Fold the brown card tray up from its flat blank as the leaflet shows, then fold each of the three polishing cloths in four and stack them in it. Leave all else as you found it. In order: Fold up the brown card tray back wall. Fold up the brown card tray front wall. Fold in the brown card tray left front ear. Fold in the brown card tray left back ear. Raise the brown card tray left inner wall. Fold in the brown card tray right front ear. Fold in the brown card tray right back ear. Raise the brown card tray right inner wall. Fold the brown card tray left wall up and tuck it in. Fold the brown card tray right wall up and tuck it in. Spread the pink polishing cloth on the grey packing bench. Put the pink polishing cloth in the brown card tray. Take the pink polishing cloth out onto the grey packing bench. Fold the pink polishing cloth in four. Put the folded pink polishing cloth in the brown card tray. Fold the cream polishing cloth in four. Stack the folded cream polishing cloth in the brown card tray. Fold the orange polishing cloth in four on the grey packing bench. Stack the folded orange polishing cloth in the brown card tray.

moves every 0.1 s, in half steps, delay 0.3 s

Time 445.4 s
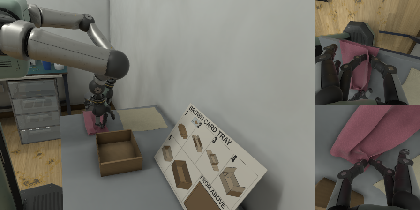C527 R440660496505599513531486594000t500492646i523583643m500510649r477578645e468556428 L424661541467593485585536538000t500508646i523422645m500493648r477422645e400544581

R486456492504500499500 L478456490504498487500
R477466487 L473464486503500488500
R473470486502500499500 L471468486503500488500
R473470486502500499500 L470468488503500488500
R473468486502500499500 L470468488503500488500e477476516
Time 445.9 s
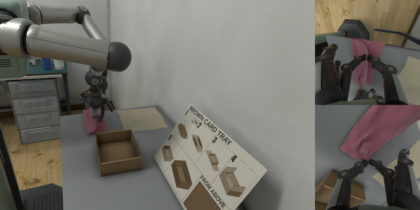C527 R436648495505598517531482594000t500492646i523583643m500510649r477578645e470549426 L419648539480597488589523540000t500508646i523422645m500493648r477422645e391536590

R471470486502500499500 L469470485503500488500
R465478484504500499500 L464476482503500488500
R460486481504500499500 L460484481503500488500
R456488479504500499500 L456488479504500487500
R458490480504500499500 L456490479504500487500
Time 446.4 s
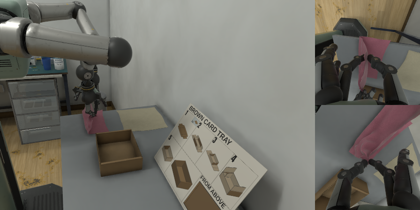C527 R429641491507598520530479593000t500492646i523583643m500510649r477578645e470546426 L411641535491599491591512540000t500508646i523422645m500493648r477422645e384531594

R462500481 L463498484503500490500
R467510485e495508519 L470508488502500494500
R471514486 L474512489501500496500
R474512489 L478510488501498496500
R484508491 L486506490
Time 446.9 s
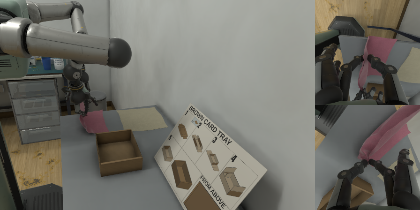C527 R418640487507597523530476592000t500492646i523583643m500510649r477578645e469547430 L401640531501600494591502540000t500508646i523422645m500493648r477422645e381532596

R495502496 L495502496500500500500
R513500504 L513500506499502504500
R528502512 L528502512498500508500
R535502516 L534502513498500508500
R533504515 L534504513498500508500e510488494
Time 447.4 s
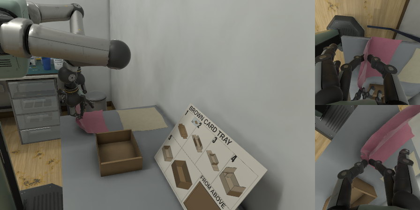C527 R416642486507597523530476592000t500492646i523583643m500510649r477578645e469549431 L400642530501600494591501541000t500508646i523422645m500493648r477422645e381534596

R530506512500500500500 L530508512497500510500e512496493
R526510511498500501500 L526510511497500510500e512502493
R524514511 L524514511497500510500
R523514513498500501500 L526514511498500508500
R524512511 L526514511498500508500
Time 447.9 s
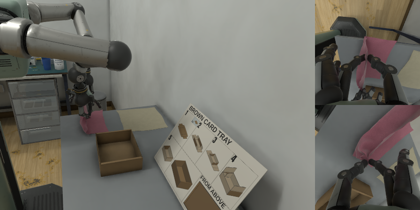C527 R426645490507597522530477593000t500492646i523583643m500510649r477578645e470549426 L409644535492599491591511541000t500508646i523422645m500493648r477422645e383533595

R524512511498502499500 L526514511498500508500
R522516510498500499500 L522516510500500508500
R520518510498500501500 L520518510500502508500
R520520510498500501500e499502504 L520520510497500510500
R520520510496500501500 L521520508497500510500
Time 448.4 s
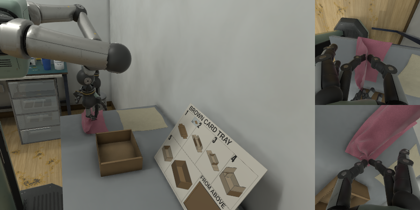C527 R432649494506598519530480593000t500492646i523583643m500510649r477578645e470551425 L415649538484598489590519540000t500508646i523422645m500493648r477422645e388535592

R520520510 L521520508498500508500
R519520507498500499500 L521520508498500508500
R515520506498500499500 L517520507498500508500
R513518506498500501500 L513520506498502508500
R511518505498500501500 L511520505497502510500
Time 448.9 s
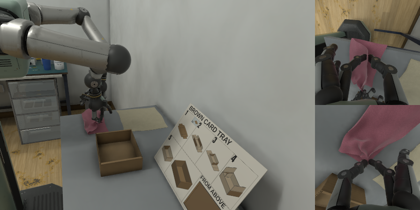C527 R438654496505598517531483594000t500492646i523583643m500510649r477578645e469552427 L421654540476596487588527540000t500508646i523422645m500493648r477422645e393539588

R511518505498500501500 L511520505497500510500
R512520503 L511520505500500508500
R512518503498500499500 L509518505500500508500
R506510502 L506510500
hold
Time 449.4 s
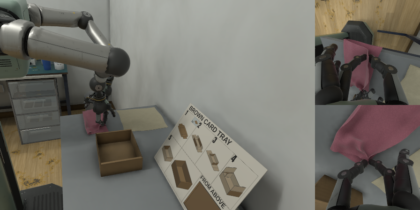C527 R442661498504599514531486594000t500492646i523583643m500510649r477578645e468555428 L424661542467593485585536538000t500508646i523422645m500493648r477422645e399544582

hold
L498498499
hold
hold
hold
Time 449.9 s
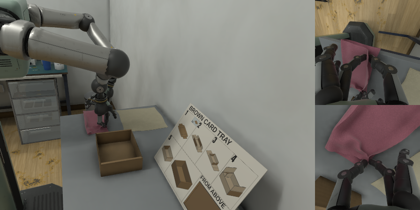C527 R442661498504599513531486594000t500492646i523583643m500510649r477578645e468556429 L425662542466593485585537538000t500508646i523422645m500493648r477422645e400545580

R500500500500486500500 L500500500499500502500
R500502500498474499500 L501502502499502504500
R501504498500468500500 L501502504498502506500
R499504498500468500500t500509496i500505497e501490502 L501502504
R499502496500476500500t500503497m500489494r500506497 L501500502499500502500t500496497i500493497m500509495r500494497
R499500498500486500500t500492499i500510493m500503497r500516491 L503498503t500507499i500486492m500496498r500486492
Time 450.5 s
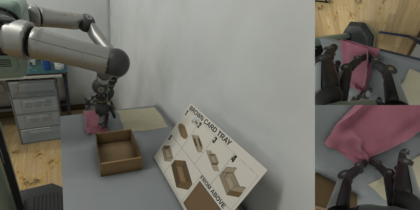C527 R442662498502599514513486598000t500492646i523583643m500510649r477578645e468555429 L426662543463592484584540537000t500508646i523422645m500493648r477422645e402546579

R500500494500492500500t500485499i500513490m500512497r500518489 L503498503t500514499i500479487m500488498r500481489
R502498494500492500500t500497500i500512491m500498498 L506498502t500502500m500501499r500485490
R501498496500492500500m500499500r500511492 L508498502t500501500i500489492m500499500r500489492
R501496498500494500500t500501500m500499500r500508494 L508496502t500501500i500493495m500499500r500492494
R499496496500496500500t500496500m500506500r500506495 L507494504t500505500m500494500
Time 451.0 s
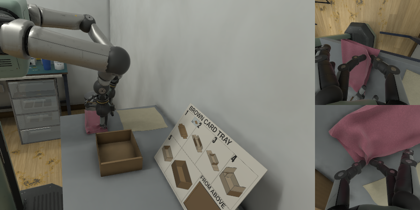C527 R443662497500599514500486599013t500484645i523594637m500514646r477595635e469554429 L427662544463591484584541537009t500515645i523402633m500488647r477404635e403546578

R499492496500496500500t500498500i500504497m500502500 L509492505t500501500m500498500
R499480498500494500500t500496500i500504497m500504500 L515482504501500496500t500503500m500496500
R496464499498492499500t500494500m500506500 L519470505502500492500t500505500m500495500
R496456499498490499500t500491500i500504496m500509500 L521462508503500490500t500509500m500491500
R494458500498490499500t500499500m500501500 L521462508503500490500t500502500m500499500
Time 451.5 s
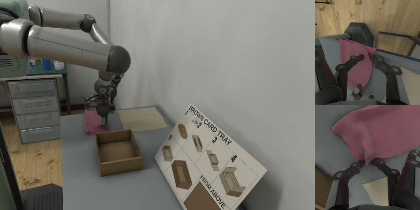C527 R443660497499599514496486599014t500483645i523599633m500515646r477602629e469552428 L430660545463592484584540537013t500516645i523398629m500485646r477397629e403545577

R488468505496490499500t500498500m500502500e501472519 L528470506503500490500t500503500m500498500
R482478514496490499500t500496500i500503498m500503500 L536476504503502488500t500504500m500496500e508482494
R479482517496488499500t500492500m500508500 L540480505506502487500t500508500m500492500e511478489
R479482517496488499500t500489500i500504497m500511500 L540480505506502487500t500510500m500490500e511482491
R477482514496488499500i500502498 L539480502505502489500
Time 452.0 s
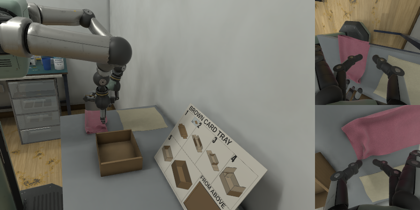C527 R440651498499599511486489598026t500477645i523600632m500521646r477603629e469545431 L438652547472595487587531538025t500522645i523398629m500479646r477398629e402538579

R477482514496488499500 L539478502506502487500
R477482516498488499500 L539478502506502487500
R477482516498488499500i500502498 L538480504506504487500
R477482514496488499500 L540480505506504487500
R477482514496488499500 L540480505506502487500
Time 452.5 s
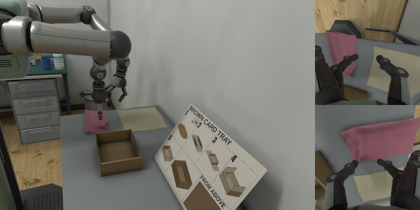C527 R434646504498600508474492596047t500467645i523600631m500532646r477603629e468542440 L451647549484598493591517537044t500532645i523398629m500470646r477398629e404534577

R477482514496488499500 L538482504505502489500
R479482515496488499500 L539480502506502487500
R479482517498488499500 L539480502506502487500
R479484515498490499500 L536480504505502489500
R487490509498494499500 L522486502504502493500
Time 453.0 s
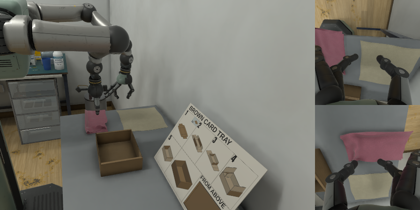C527 R429642508498600504464496593048t500467645i523601631m500532646r477603629e465539448 L461643551494600497593506535045t500532645i523398629m500470646r477398629e406531575

L507494498
R499498498
hold
hold
hold
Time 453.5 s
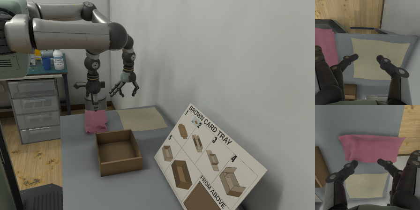C527 R427640510498600503460497592048t500467645i523601631m500532646r477603629e463538451 L466640551500600500594500534045t500532645i523398629m500470646r477398629e406529573

R496522505500504500500t500501500m500499500
R497544512500508500500
R496554515498510499500
R495554517499510498500e483534524
R496554515501510498500e484532520
R496550513501508498500
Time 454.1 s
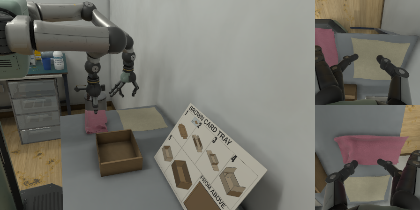C527 R426648512498600502464497593047t500467645i523601631m500532646r477603629e461544454 L466640551500600500594500534045t500532645i523398629m500470646r477398629e406529574

R498540506500506500500
R498526501
R499522498
R501520498
R501512498
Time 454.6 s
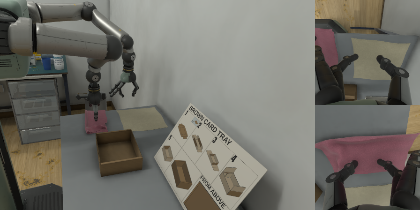C527 R426661515499600502470498595046t500467645i523601631m500531646r477603629e458551458 L466640551500600500594501534045t500532645i523398629m500470646r477398629e406529574

hold
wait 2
R498500499
R498502499
R499504498
R499506498
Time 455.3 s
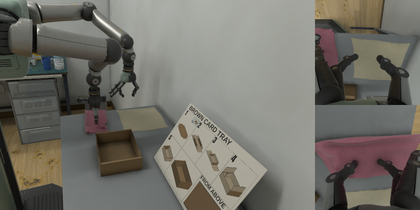C527 R426663516499600502470498595046t500467645i523601631m500531646r477603629e457553459 L466640551500600500594500534045t500532645i523398629m500470646r477398629e406529574

R499506498
hold
hold
Rt500501500i500502498m500498500
Rt500505500m500495500
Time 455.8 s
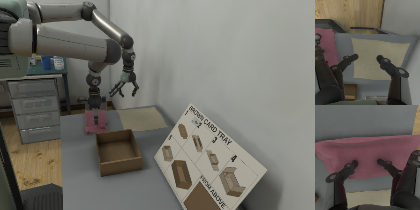C527 R426664515499600501470498595046t500468645i523601631m500531646r477603629e457554459 L466640551500600500594500534045t500532645i523398629m500470646r477398629e406529573

hold
Rm500495500
Rt500505500m500495500
Rm500495500
Rt500505500m500495500
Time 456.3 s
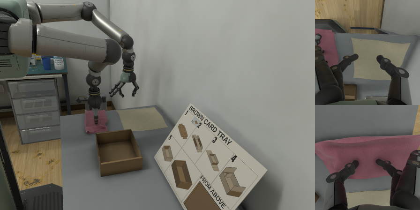C527 R426664515499600501470499595040t500470645i523600632m500527646r477603629e457554459 L466640551500600500594500534045t500532645i523398629m500470646r477398629e406529573

Rm500495500
Rt500504500m500495500
Rt500504500m500495500
Rt500504500m500495500
Rt500504500m500495500
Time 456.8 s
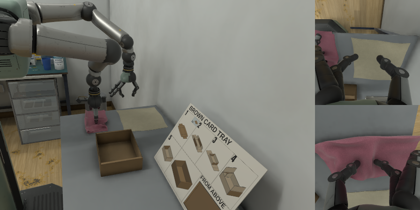C527 R426664515499600501470499595029t500474645i523600632m500521646r477603629e457554459 L466640551500600500594500534045t500532645i523398629m500470646r477398629e406529573

Rt500504500m500495500
R499504498t500504500m500495500
Rt500504501m500495500
Rm500495500
Rt500504501m500495500
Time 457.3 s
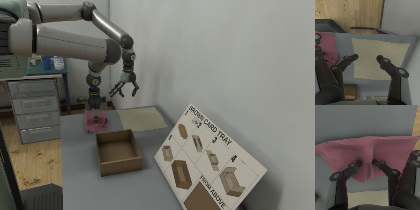C527 R426664516499600502470498595020t500478644i523600632m500516647r477603629e457554459 L466640551500600500594500534045t500532645i523398629m500470646r477398629e406529573

Rt500504500m500495500
Rt500505500m500495500
Rt500505500m500495500
Rm500494499
Rt500505500m500494499
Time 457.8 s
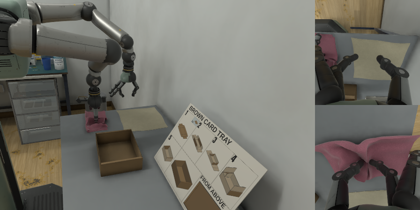C527 R426664516499600502470498595010t500483645i523600632m500511647r477603629e457554459 L466640551500600500594500534045t500532645i523398629m500470646r477398629e406529573

Rt500499500m500494499
Rt500499500m500494500
hold
R499504498t500502500m500497499
Rt500506498i500501499m500493496r500498502
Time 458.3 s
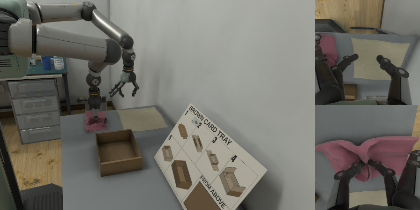C527 R426664516499600502470498595004t500484645i523600631m500506647r477603629e457554459 L466640551500600500594500534045t500532645i523398629m500470646r477398629e406529573

Rt500510497i500497502m500488494r500494505
Ri500494505m500488494
Ri500493505r500494505
R499504498i500495503r500494505
Ri500496503r500494505
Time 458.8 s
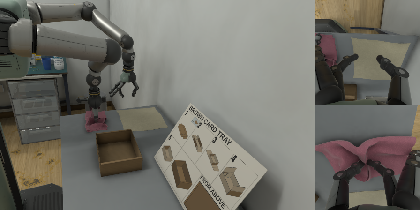C527 R426664516499600502470498595002t500485645i523594636m500505647r477598633e457554459 L466640551500600500594500534045t500532645i523398629m500470646r477398629e406529573

Ri500494504r500493505
R499506498i500493504r500493504
Ri500497502r500495503
R499504498i500498501r500494503
Ri500498501r500493504
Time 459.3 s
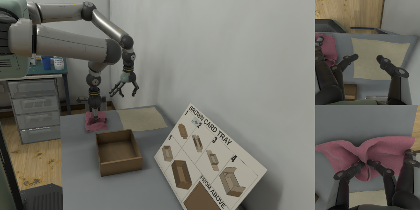C527 R426664516499600502470498595002t500485645i523587641m500505647r477589639e457554459 L466640551500600500594500534045t500532645i523398629m500470646r477398629e406529573

Ri500498501
Ri500498501r500495503
Ri500498501
hold
hold
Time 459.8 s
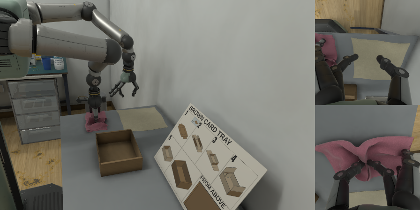C527 R426664516499600502470498595002t500485645i523584643m500505647r477580644e457554459 L466640551500600500594500534045t500532645i523398629m500470646r477398629e406529573

R499492498i500498501
R499486498r500500499
R500480500
R499474498
R499464496i500499500r500499501
R501458496r500498501
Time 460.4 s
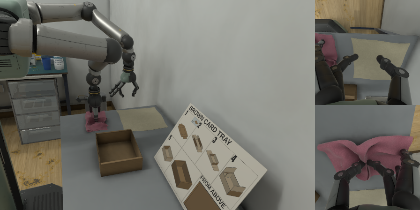C527 R426661516499600502470498595001t500486645i523581644m500505646r477579645e457553458 L466640551499600500594501534045t500532645i523398629m500470646r477398629e406529574

R503454497i500499500
R503454497i500498501
R503452497i500497501
R503452497
R503452497e505468497
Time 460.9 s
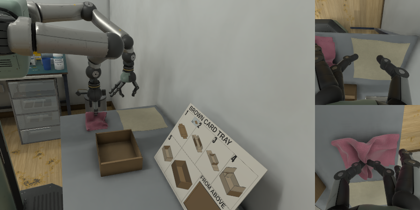C527 R427651515499600502470498595001t500486645i523580644m500505646r477577645e460546456 L466640551500600500594500534045t500532645i523398629m500470646r477398629e406529574

R504454495e507468491
R508456492504500501500e513470483
R514460487506500502500
R517460484508500502500
R517460484508498502500
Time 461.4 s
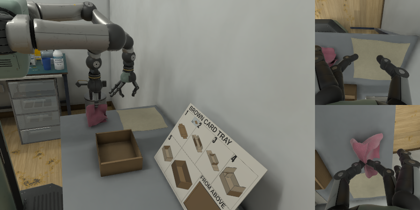C527 R428638514499600503470497595001t500486645i523577645m500505646r477577645e462538454 L466640551500600500594501534045t500532645i523398629m500470646r477398629e406529574

R517462484508498502500
R519464483506500502500
R527474476504500501500
R536486466
R542492462
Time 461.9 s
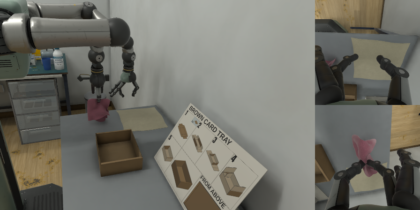C527 R434627510497599510470490595001t500486645i523577645m500505646r477577645e467532442 L466640551500600500594500534045t500532645i523398629m500470646r477398629e406529574

R544494460
R542494462
R542494462
R541494464e506490456
R539494465e505488458
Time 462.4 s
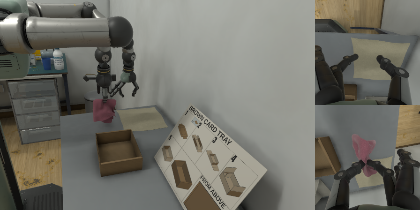C527 R445626501497599511470489595001t500486645i523577645m500505646r477577645e470530428 L466640551499600500594501534045t500532645i523398629m500470646r477398629e406529574

R523494477
R507498491
hold
hold
hold
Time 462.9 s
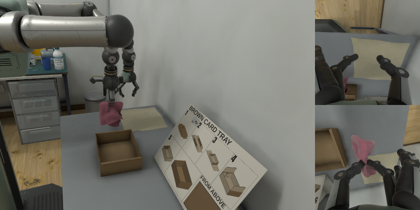C527 R452625494497599510470489595001t500486645i523577645m500505646r477577645e471528420 L466640551499600500594501534045t500532645i523398629m500470646r477398629e407529573

hold
hold
hold
hold
hold
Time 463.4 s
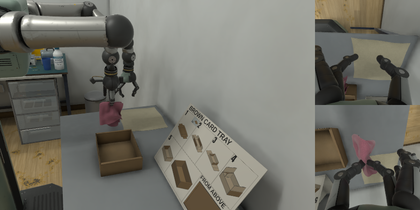C527 R452625494497599510470489595001t500486645i523577645m500505646r477577645e471528420 L466640551499600500594501534045t500532645i523398629m500470646r477398629e407529573

hold
hold
hold
hold
hold
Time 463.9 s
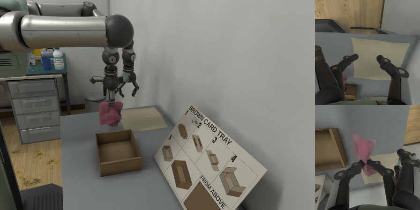C527 R452625494497599510470489595001t500486645i523577645m500505646r477577645e471528420 L466640551499600500594501534045t500532645i523398629m500470646r477398629e407529573

hold
hold
hold
hold
hold
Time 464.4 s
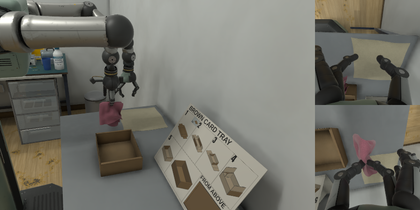C527 R452625494497599510470489595001t500486645i523577645m500505646r477577645e471528420 L466640551499600500594501534045t500532645i523398629m500470646r477398629e407529573

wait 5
R503506482502500501500
R510514465506500502500
R512518458505500504500
R512518458505500504500
R511516460506500502500
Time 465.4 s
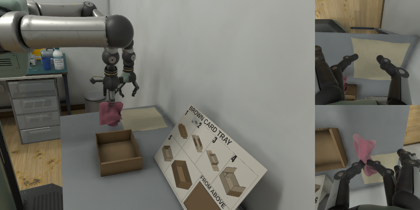C527 R454626491497599512470487595001t500486645i523577645m500505646r477577645e472530415 L466640551500600500594501534045t500532645i523398629m500470646r477398629e407529573

R511516460506500502500
R512518458508500502500
R512520456508500502500
R513520454510500503500
R512518456510500503500
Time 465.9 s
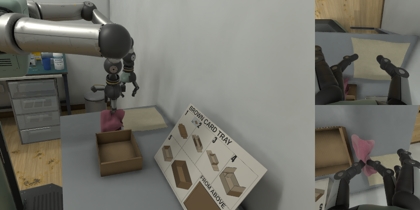C527 R457631481494598517470482594001t500486645i523577645m500505646r477577645e471534399 L466640551499600500594500534045t500532645i523398629m500470646r477398629e407529573

R509516461508500502500e487506451
R507514469506500502500e487504463
R507512473506500502500
R508512471506500502500
R507514469506500502500
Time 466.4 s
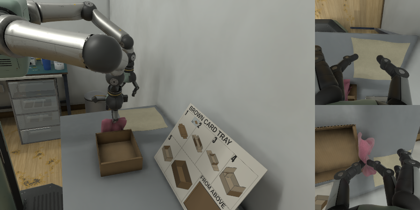C527 R460637469492597525470474592001t500486645i523577645m500505646r477577645e466537383 L466640551499600500594501534045t500532645i523398629m500470646r477398629e406529573

R508510471506500502500
R507512473506500502500
R507514475
R506514477502500501500
R506512479502500501500
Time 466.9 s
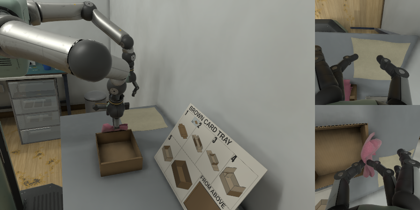C527 R463640462491595529471469591001t500486645i523577645m500505646r477577645e461540373 L466640551499600500594501534045t500532645i523398629m500470646r477398629e407529573

R504514478504500501500
R504514476
R505516474
R507518475
R506518477
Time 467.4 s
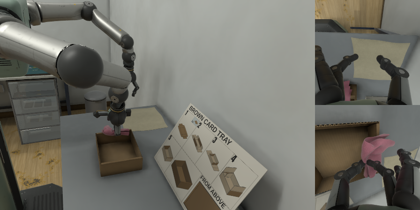C527 R465644456489594532471466590001t500486645i523577645m500505646r477577645e458542367 L466640551499600500594501534045t500532645i523398629m500470646r477398629e407529573

R504518476
R502510486
R499502496
hold
hold
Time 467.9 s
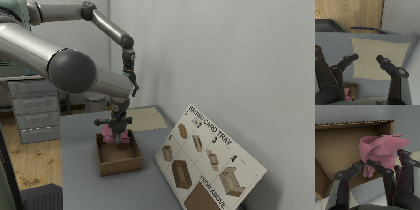C527 R467649449489594532471466590001t500486645i523577645m500505646r477577645e456543364 L466640551499600500594501534045t500532645i523398629m500470646r477398629e407529573

hold
hold
hold
R497498503
hold
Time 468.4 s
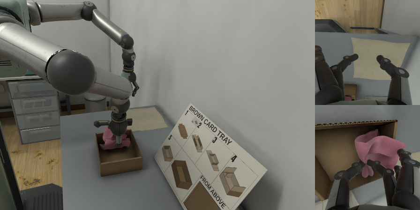C527 R467649449489594532471466590001t500486645i523577645m500505646r477577645e456543364 L466640551499600500594501534045t500532645i523398629m500470646r477398629e407529573

R497498503
hold
hold
hold
hold
